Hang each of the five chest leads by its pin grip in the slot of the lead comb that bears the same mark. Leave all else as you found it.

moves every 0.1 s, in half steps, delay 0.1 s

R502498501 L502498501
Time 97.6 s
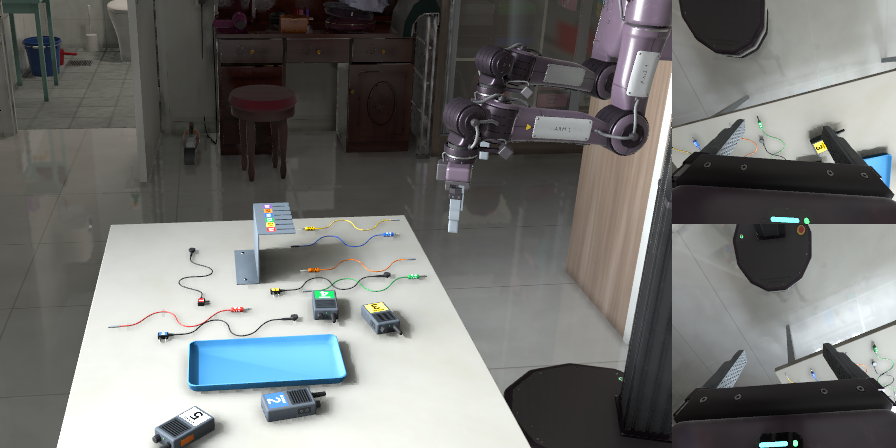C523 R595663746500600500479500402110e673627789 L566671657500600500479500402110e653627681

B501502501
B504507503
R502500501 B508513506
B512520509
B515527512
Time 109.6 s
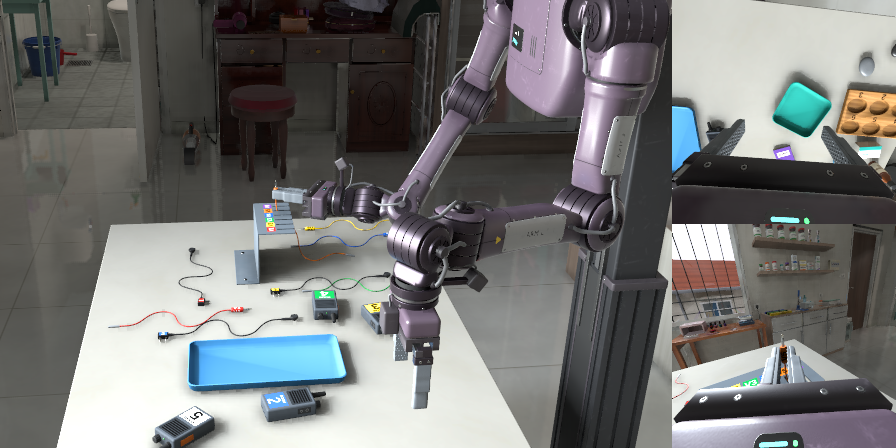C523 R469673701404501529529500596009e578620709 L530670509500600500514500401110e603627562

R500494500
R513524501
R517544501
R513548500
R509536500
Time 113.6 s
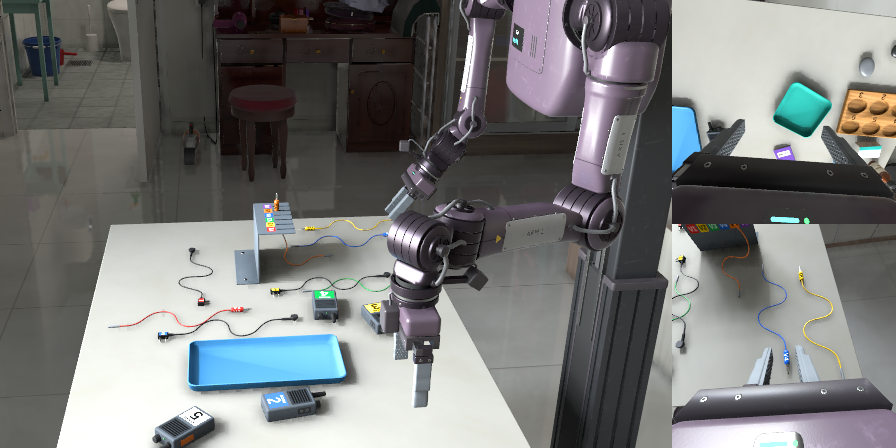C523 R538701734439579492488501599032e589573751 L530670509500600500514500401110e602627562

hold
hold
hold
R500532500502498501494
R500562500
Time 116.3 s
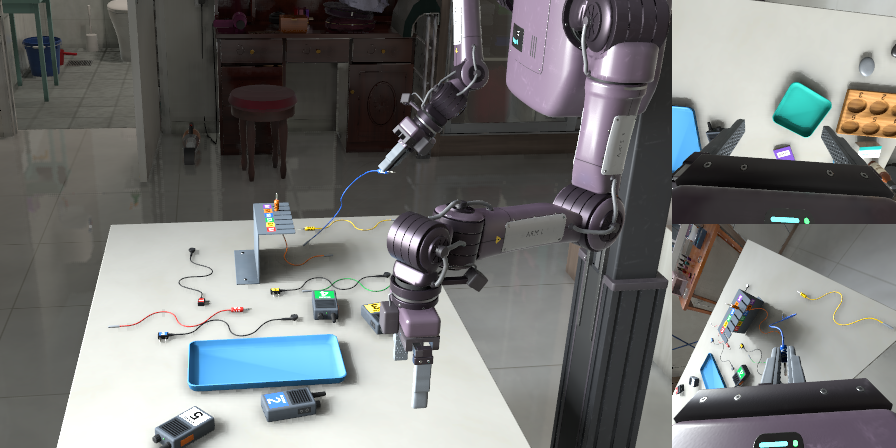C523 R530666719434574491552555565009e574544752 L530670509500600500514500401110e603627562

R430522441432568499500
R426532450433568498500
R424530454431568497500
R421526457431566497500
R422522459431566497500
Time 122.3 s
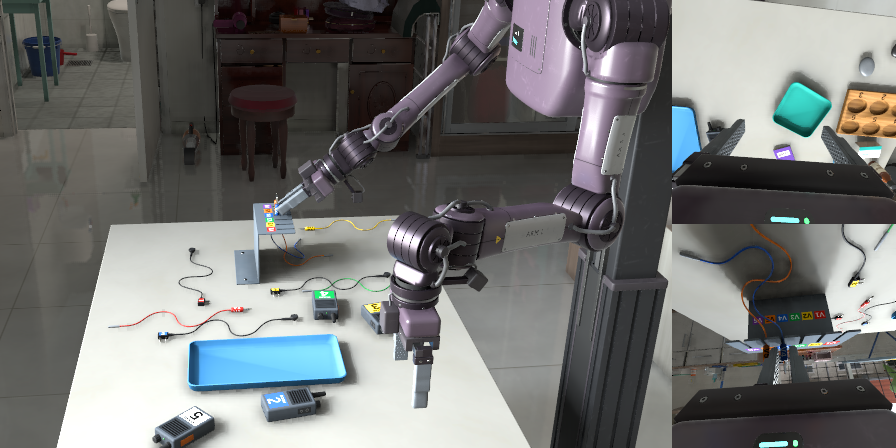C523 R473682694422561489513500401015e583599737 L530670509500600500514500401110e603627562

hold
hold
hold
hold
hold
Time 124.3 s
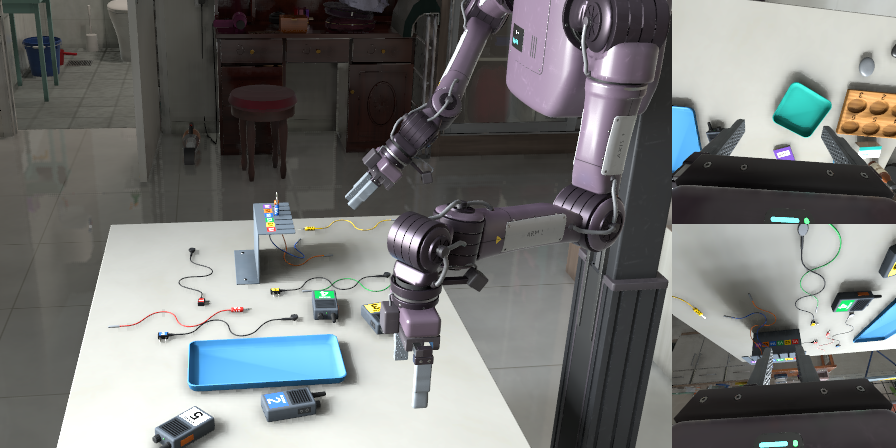C523 R515676687435575492512500401032e590579750 L530670509500600500514500401110e603627562

R603546473503502484500e526528488
R602550474503502484500
R593562475503502484500
R583572479502500486500
R560568486500500491500
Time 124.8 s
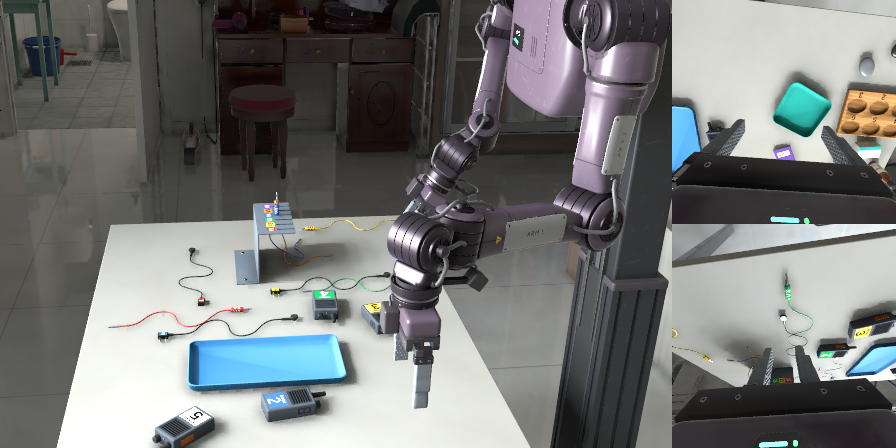C523 R542692680447585495511500401032e599588745 L530670509500600500514500401110e603627562

R536554493500500496500
R518530495
R505508498
hold
hold
R502532501500496500494
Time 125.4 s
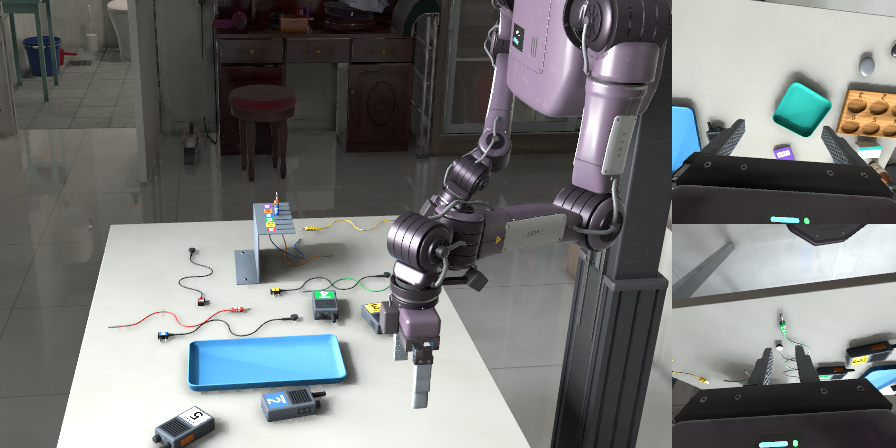C523 R549701678450587495511500401032e604595740 L530670509500600500514500401110e602627562

R503564499500494500500
R503558499498496499500
R503538499
R503518499500498500500
hold
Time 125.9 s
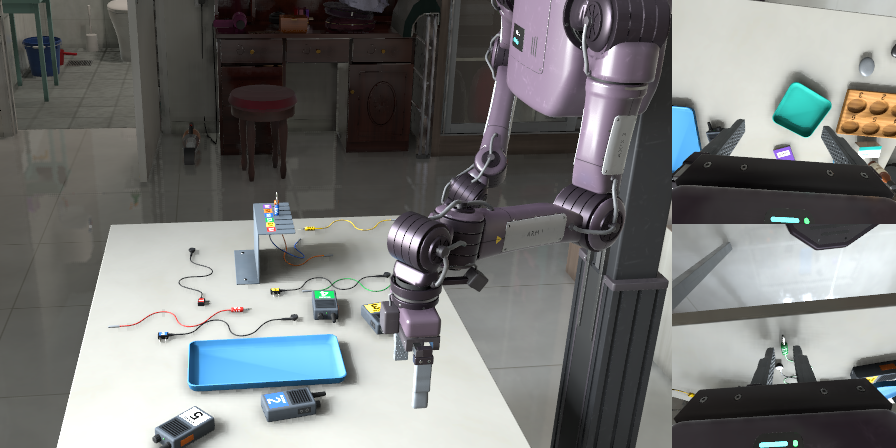C523 R549713678451587493514500401026e605601735 L530670509500600500514500401110e602627562

hold
R502500501500500500474
hold
hold
hold
hold
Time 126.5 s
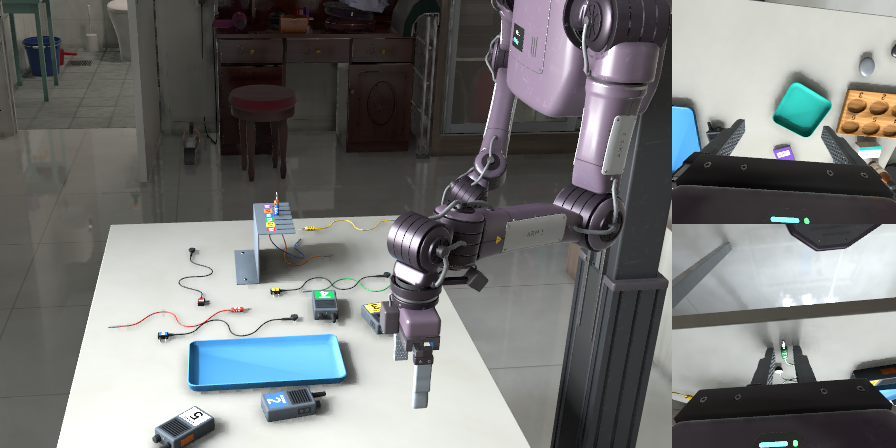C523 R549714678451587493515500401019e605601735 L530670509500600500514500401110e602627562

hold
hold
hold
R504470500504496502500
R509442500507486503500
R533442500519460511500
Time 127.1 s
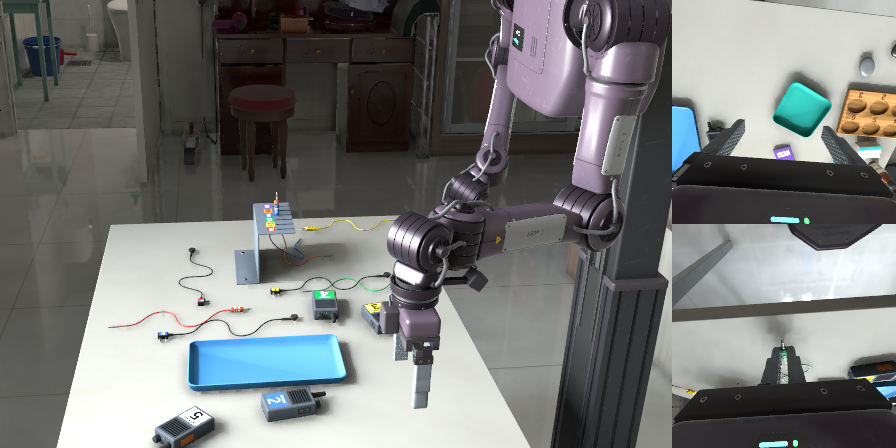C523 R549709678450587493517502402009e604600736 L530670509500600500514500401110e602627562

R557452500532438517500
R581460500536432521500
R600464502536434521500
R608462510536440521500
R607456521534448518500
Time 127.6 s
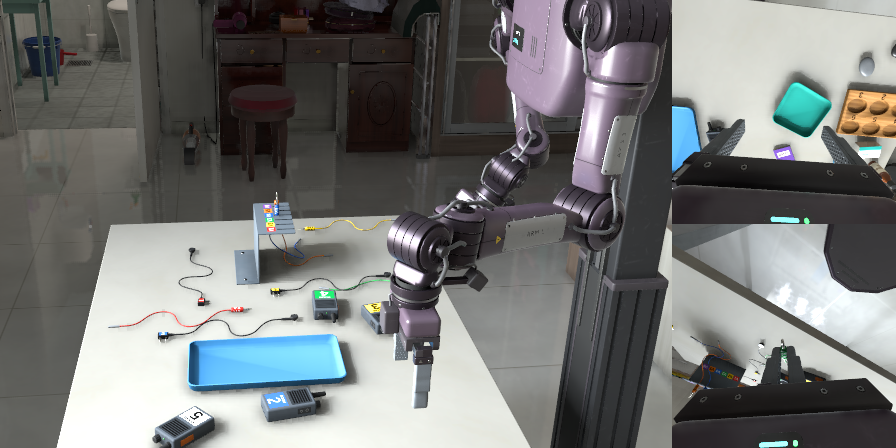C523 R569697678443581487564534431009e606591742 L530670509500600500514500401110e602627562

R590438535526460514500e503460521
R564416547521468512500
R538408561519472511500
R519412573518474513500
R498436590522468515500
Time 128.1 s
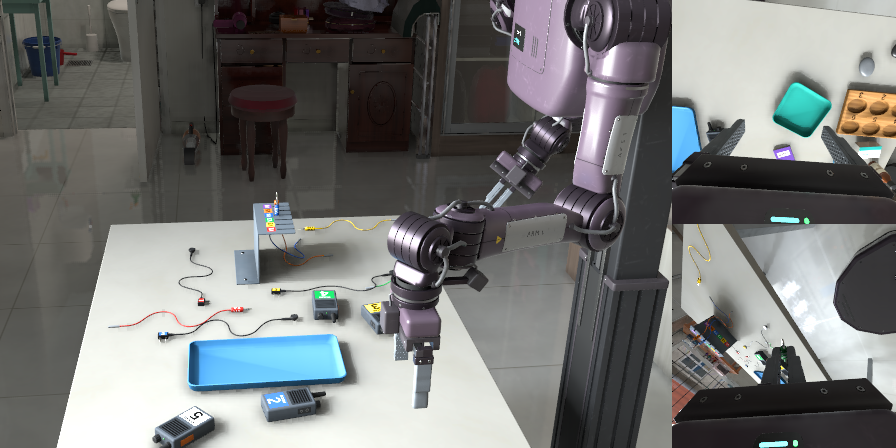C523 R587677691438577485577554466009e605578749 L530670509500600500514500401110e602627562

R480462605526464516500
R458480606529462518500
R439492598530462516500
R415496573530462516500
R399496546532462517500
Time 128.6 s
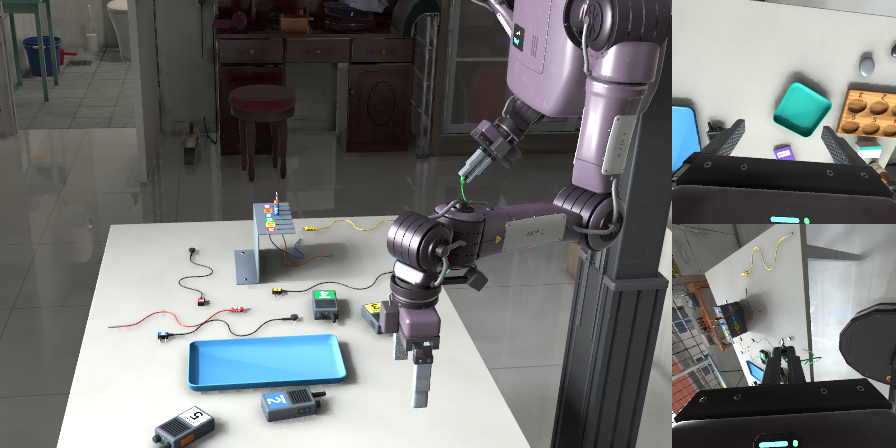C523 R576669718433572481572569509009e589561754 L530670509500600500514500401110e602627562

R390496515534464518500
R385494491531466519500
R385494473531466519500
R388494466534464518500
R391496459534464518500
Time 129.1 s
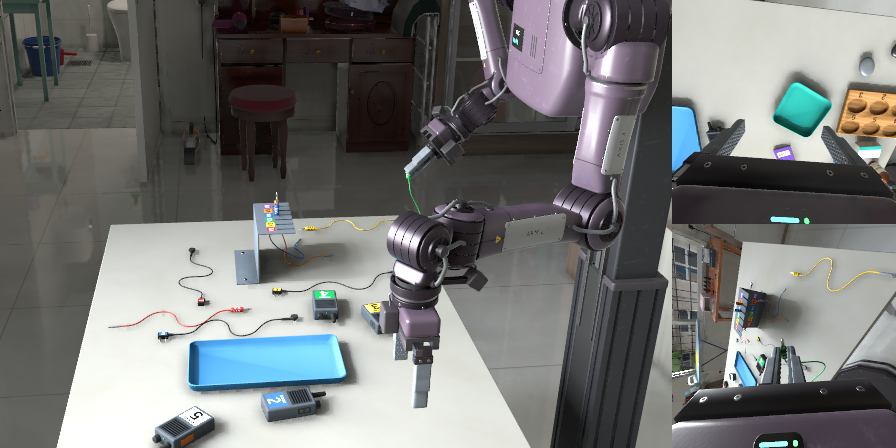C523 R543668718428566478549570552009e580553753 L530670509500600500514500401110e602627562

R390498456533466520500
R392506452533468520500
R397514446535468519500
R401522443538466522500
R404526440540464523500
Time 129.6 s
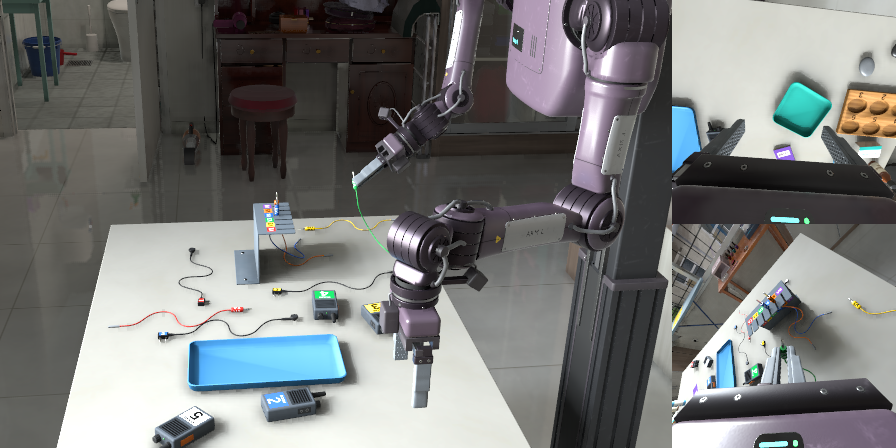C523 R513671705424560476514552584009e583561753 L530670509500600500514500401110e603627562

R411524444544462525500
R418520449547462526500
R431516459546466525500
R444510470540470523500
R463506481528480515500
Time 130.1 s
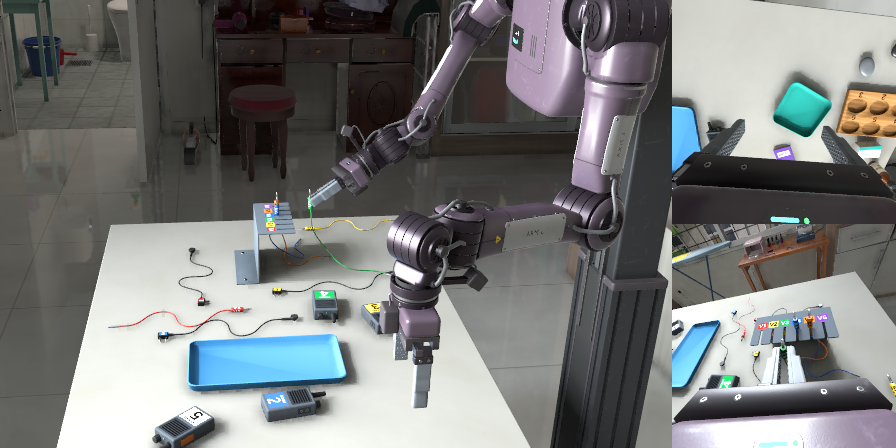C523 R489677692419552472475512596009e584585747 L530670509500600500514500401110e603627562

R479504488514488509500
R492502494506494505500
hold
hold
hold
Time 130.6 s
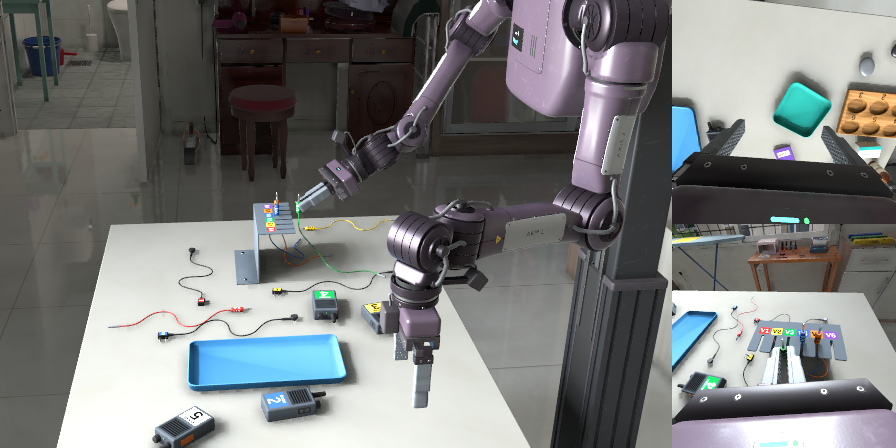C523 R484678689418550471466500594009e582590744 L530670509500600500514500401110e603627562

hold
R496506498
R490512498498502499500
R486510496
R486504498
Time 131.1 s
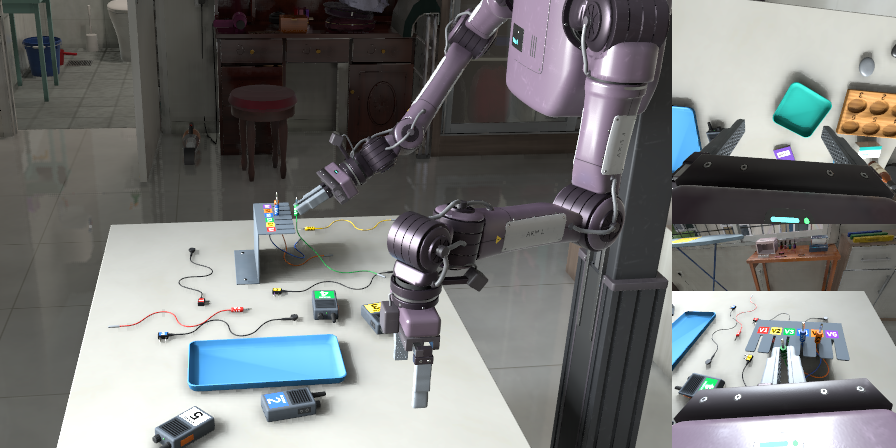C523 R483680689418550471467501595009e582591743 L530670509500600500514500401110e603627562

R485502495
R482498496
R478492496
R475484497
R473468496
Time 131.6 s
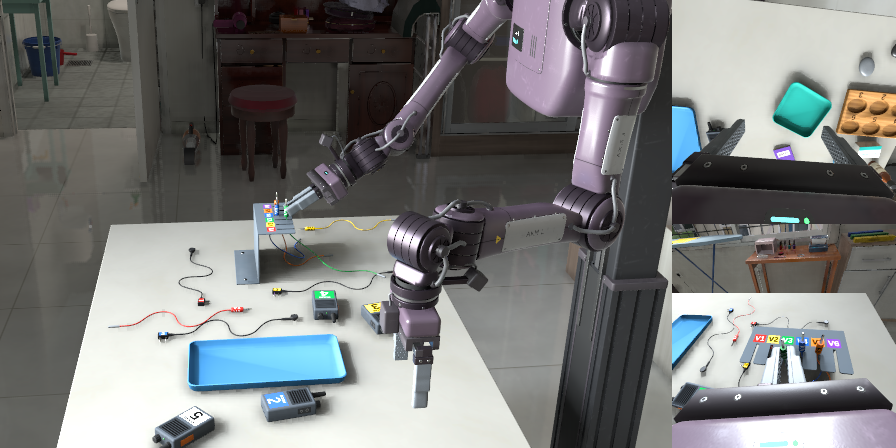C523 R477680688418550471467501595009e580594741 L530670509500600500514500401110e603627562

R473456496
R478456496
R486464498
R501492498
R511524501
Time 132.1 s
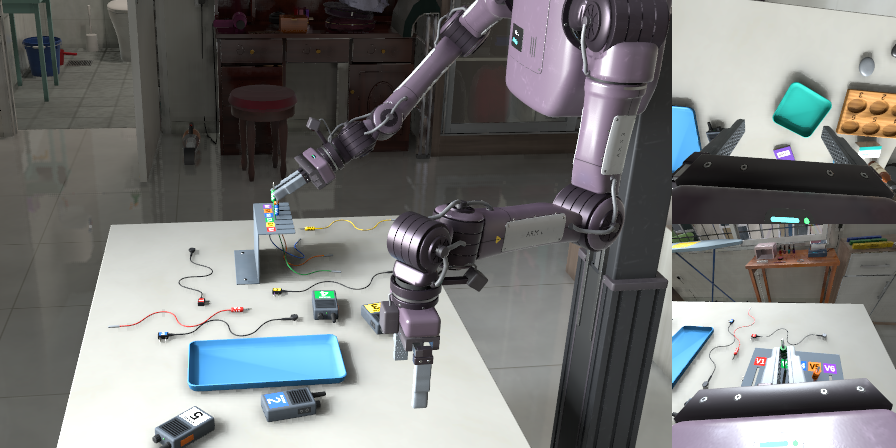C523 R471670688418550472467500595009e577590743 L530670509500600500514500401110e603627562

R517544501
R515548500
R512536499
R504520500500500500510
R503508499500500500506
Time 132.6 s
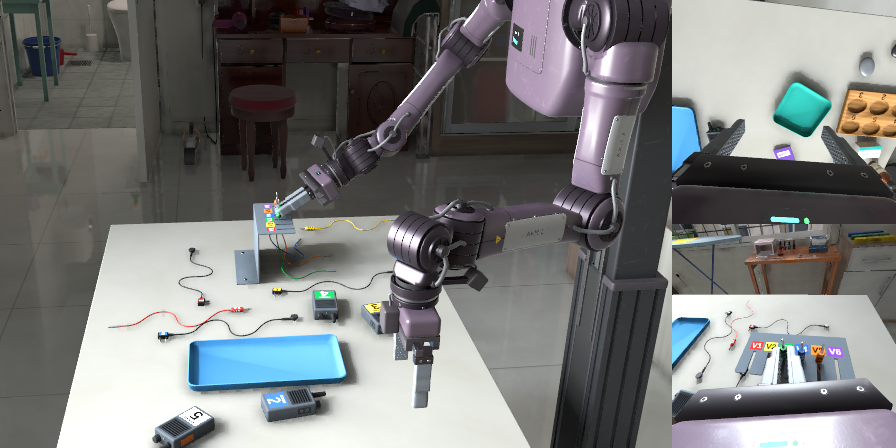C523 R473681688418550471467501595009e578596739 L530670509500600500514500401110e603627562

R503502499
hold
hold
hold
hold
